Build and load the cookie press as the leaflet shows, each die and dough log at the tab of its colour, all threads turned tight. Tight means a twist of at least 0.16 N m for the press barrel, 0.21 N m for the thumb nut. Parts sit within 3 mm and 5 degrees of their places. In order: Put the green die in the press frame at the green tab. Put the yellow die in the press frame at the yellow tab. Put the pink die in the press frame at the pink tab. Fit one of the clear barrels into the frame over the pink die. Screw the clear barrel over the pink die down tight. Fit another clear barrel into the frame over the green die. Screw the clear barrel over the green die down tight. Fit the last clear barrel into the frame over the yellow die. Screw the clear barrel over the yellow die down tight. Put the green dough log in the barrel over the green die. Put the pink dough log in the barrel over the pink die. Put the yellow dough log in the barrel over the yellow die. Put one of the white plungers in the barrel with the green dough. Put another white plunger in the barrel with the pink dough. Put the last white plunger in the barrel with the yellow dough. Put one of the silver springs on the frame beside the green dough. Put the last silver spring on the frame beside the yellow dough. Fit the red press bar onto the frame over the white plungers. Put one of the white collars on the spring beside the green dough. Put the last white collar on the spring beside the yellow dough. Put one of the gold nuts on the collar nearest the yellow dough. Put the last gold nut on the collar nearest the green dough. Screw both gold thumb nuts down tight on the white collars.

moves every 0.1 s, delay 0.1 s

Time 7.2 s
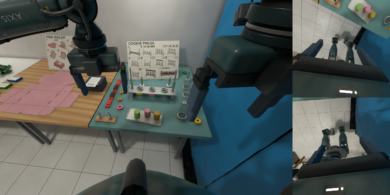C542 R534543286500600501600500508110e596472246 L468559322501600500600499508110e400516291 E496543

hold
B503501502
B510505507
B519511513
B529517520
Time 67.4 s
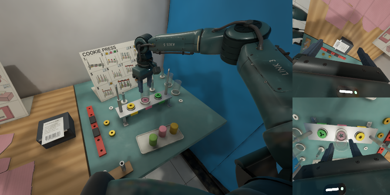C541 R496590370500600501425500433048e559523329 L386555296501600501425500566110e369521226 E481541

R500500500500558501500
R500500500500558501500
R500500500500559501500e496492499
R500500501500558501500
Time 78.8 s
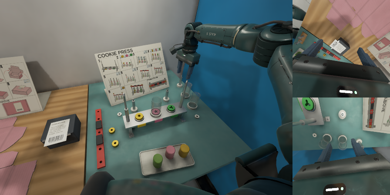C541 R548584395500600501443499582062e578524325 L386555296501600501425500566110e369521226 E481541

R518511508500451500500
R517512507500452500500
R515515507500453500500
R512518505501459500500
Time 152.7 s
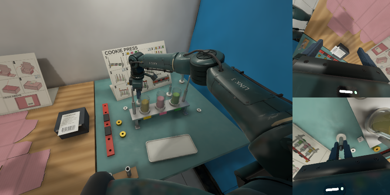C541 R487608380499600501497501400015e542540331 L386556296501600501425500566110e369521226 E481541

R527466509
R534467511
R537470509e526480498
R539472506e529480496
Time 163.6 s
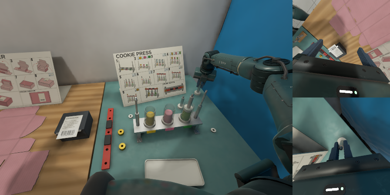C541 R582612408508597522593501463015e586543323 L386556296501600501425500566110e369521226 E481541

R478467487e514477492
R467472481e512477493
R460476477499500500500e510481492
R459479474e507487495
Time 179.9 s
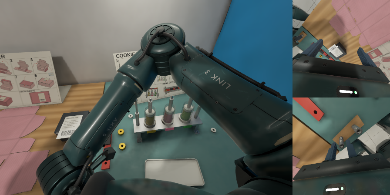C541 R463614267500600500593500463031e508523316 L386555296501600501425500566110e369521226 E481541

hold
hold
R500500500500500500481
hold
hold
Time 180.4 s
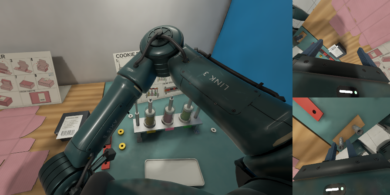C541 R463615267500600500593500463031e508524316 L386555296501600501425500566110e369521226 E481541

hold
R500500500500500500494
hold
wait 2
R500483500
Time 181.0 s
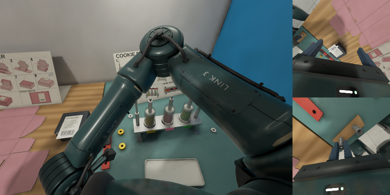C541 R463615267500600500593500463015e508524316 L386555296501600501425500566110e369521226 E481541

R501464501
R504454506
R508452513
R515458523
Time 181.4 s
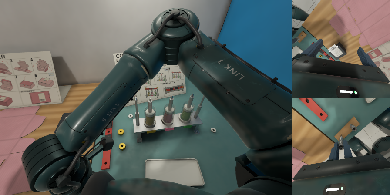C541 R465599269499600500593501463015e513517317 L386555296501600501425500566110e369521226 E481541

R522466533
R526474539501500500500
R528480541
R529482542
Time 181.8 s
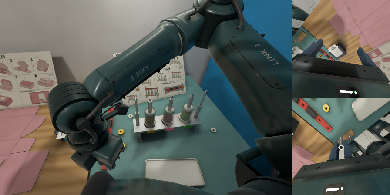C541 R474585284499600501593501463015e532510323 L386555296501600501425500566110e369521226 E481541

R529483542e550497504
R530483542e548497500
R530483541
R530482542
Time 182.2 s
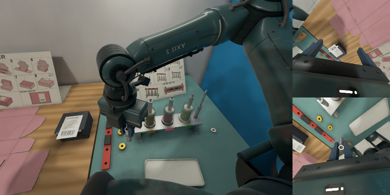C541 R487578302499600501593501463015e555509325 L386556296501600501425500566110e369521226 E481541

R530482542
R530482541
R530483541
R530483541e527502490
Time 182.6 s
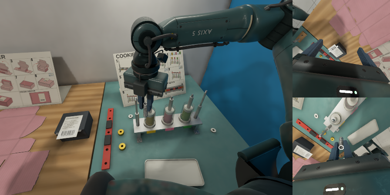C541 R500570321499600501593501463015e574512323 L386556296501600501425500566110e369521226 E481541

R530483541e523501490
R530482541e519502492
R530482541
R530483541
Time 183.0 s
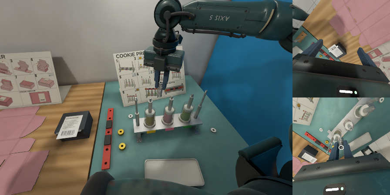C541 R513562339499600501593501463015e585513319 L386556296501600501425500566110e369521226 E481541

R530483541
R530483541
R530483541
R530485541e496496501
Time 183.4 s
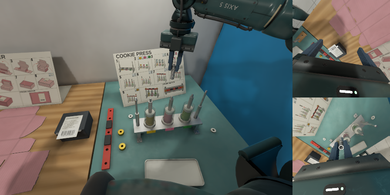C541 R526554357499600501593501463015e589514318 L386556296501600501425500566110e369521226 E481541

R529489539
R520502529
R511515517
R505513508
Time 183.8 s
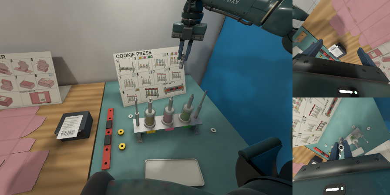C541 R536552372500600501593501463015e587514318 L386556296501600501425500566110e369521226 E481541

hold
hold
R499500499
B500501499
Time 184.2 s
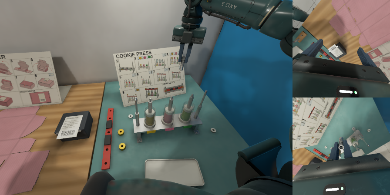C541 R537554373500600502593501463015e587516319 L386556296501600501425500566110e369521226 E481541

B499504493
B499510483
B499518471
B499524460
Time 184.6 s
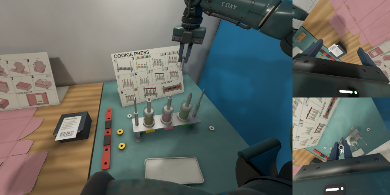C541 R537554373500600502593501463015e587516320 L386556296500600501425500566110e370521225 E481541

B498529453
B498532448
B498532447
B499531448
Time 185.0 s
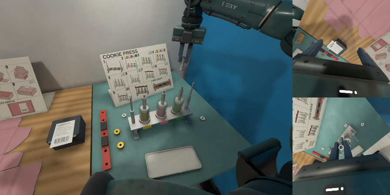C541 R537554373500600502593501463015e587516321 L386556296501600501425500566110e371521224 E481541

B499529452
B499524460
B499518470
B499511482
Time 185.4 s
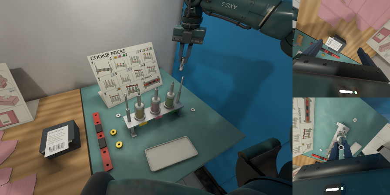C541 R537554373500600502593501463015e588516320 L386556296501600501425500566110e370521225 E481541

B499504493
hold
hold
hold
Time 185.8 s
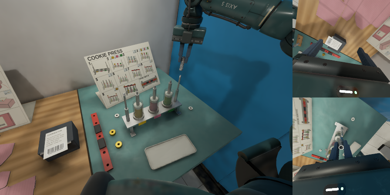C541 R537554373500600502593501463015e587516319 L386556296501600501425500566110e369521226 E481541

hold
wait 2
R502500500
R503500499
R502505499
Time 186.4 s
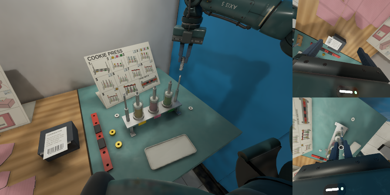C541 R537554373500600502593501463015e588516319 L386556296501600501425500566110e369521226 E481541

R501511500
R501512500
R500508500
R500505500
